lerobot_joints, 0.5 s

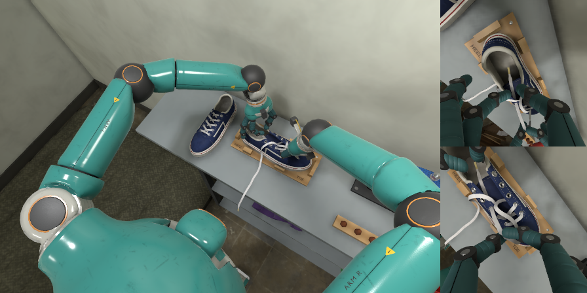R joints 110 43 -116 91 107 -41 97, 522 -77 895, 17 18 -97, 81 -58 3, 14, tips 0 -17 145, 12 -8 134, -12 37 146. L joints 98 36 -94 70 -70 64 16, 544 50 903, 0 -19 -98, 85 -52 10, 37, tips 0 13 145, 12 -72 147, -12 -11 146. Torso joints 484. Base. Camera 144 -131 1693, 31 31 -90, 54 -84 -10
{"right_j1.pos": 110.4, "right_j2.pos": 42.9, "right_j3.pos": -116.3, "right_j4.pos": 91.4, "right_j5.pos": 106.7, "right_j6.pos": -40.6, "right_j7.pos": 97.3, "right_grip.pos": 11, "right_thumb_x.pos": 0.0, "right_thumb_y.pos": -16.8, "right_thumb_z.pos": 145.4, "right_index_x.pos": 11.5, "right_index_y.pos": -7.8, "right_index_z.pos": 133.6, "right_middle_x.pos": -11.5, "right_middle_y.pos": 37.4, "right_middle_z.pos": 146.5, "left_j1.pos": 97.6, "left_j2.pos": 36.5, "left_j3.pos": -94.4, "left_j4.pos": 70.5, "left_j5.pos": -70.1, "left_j6.pos": 64.2, "left_j7.pos": 16.4, "left_grip.pos": 29, "left_thumb_x.pos": 0.0, "left_thumb_y.pos": 12.6, "left_thumb_z.pos": 145.3, "left_index_x.pos": 11.5, "left_index_y.pos": -72.0, "left_index_z.pos": 146.8, "left_middle_x.pos": -11.5, "left_middle_y.pos": -10.9, "left_middle_z.pos": 146.2, "t1.pos": 483.9, "forward.pos": 0.0, "left.pos": 0.0, "turn_left.pos": 0.0}

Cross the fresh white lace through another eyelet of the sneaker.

{"right_j1.pos": 110.4, "right_j2.pos": 42.9, "right_j3.pos": -116.3, "right_j4.pos": 91.4, "right_j5.pos": 106.7, "right_j6.pos": -40.7, "right_j7.pos": 97.4, "right_grip.pos": 11, "right_thumb_x.pos": 0.0, "right_thumb_y.pos": -15.9, "right_thumb_z.pos": 145.2, "right_index_x.pos": 11.5, "right_index_y.pos": -8.4, "right_index_z.pos": 133.2, "right_middle_x.pos": -11.5, "right_middle_y.pos": 38.0, "right_middle_z.pos": 146.5, "left_j1.pos": 96.4, "left_j2.pos": 36.8, "left_j3.pos": -93.0, "left_j4.pos": 70.0, "left_j5.pos": -71.3, "left_j6.pos": 65.0, "left_j7.pos": 2.4, "left_grip.pos": 30, "left_thumb_x.pos": 0.0, "left_thumb_y.pos": 12.6, "left_thumb_z.pos": 145.3, "left_index_x.pos": 11.5, "left_index_y.pos": -71.9, "left_index_z.pos": 147.4, "left_middle_x.pos": -11.5, "left_middle_y.pos": -11.0, "left_middle_z.pos": 146.2, "t1.pos": 483.9, "forward.pos": 0.0, "left.pos": 0.0, "turn_left.pos": 0.0}
